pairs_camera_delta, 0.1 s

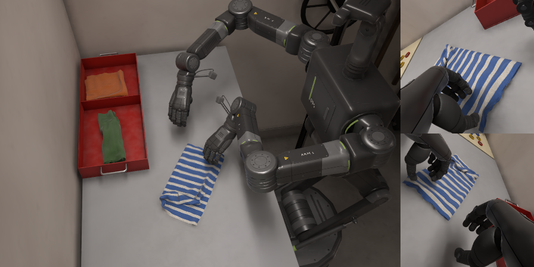R -60 -58 1509, -1 66 75, -24 73 -64, 40, tips 15 19 124, 21 74 125, 4 74 125, -13 75 122, -28 77 109. L 53 78 1457, -3 63 77, 78 -47 42, 35, tips 15 -22 124, 21 -72 125, 4 -72 125, -13 -72 122, -28 -74 110. Base. Camera 1234, 0 -62 -79

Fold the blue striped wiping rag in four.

R: position x=+0 y=+0 z=+0 grip=-1 thumb thumb_x=+0 thumb_y=+0 thumb_z=+0 index index_x=+0 index_y=-1 index_z=+0 middle middle_x=+0 middle_y=+0 middle_z=+0 little little_x=+0 little_y=+0 little_z=+0 | L: position x=+0 y=+6 z=+8 rotation rx=+0.0 ry=-0.2 rz=-0.7 grip=-1 thumb thumb_x=+0 thumb_y=+0 thumb_z=+0 middle middle_x=+0 middle_y=+0 middle_z=-1 ring ring_x=+0 ring_y=+1 ring_z=+0 little little_x=+0 little_y=+0 little_z=+0 | base forward=+0 left=+0 turn_left=+0.0
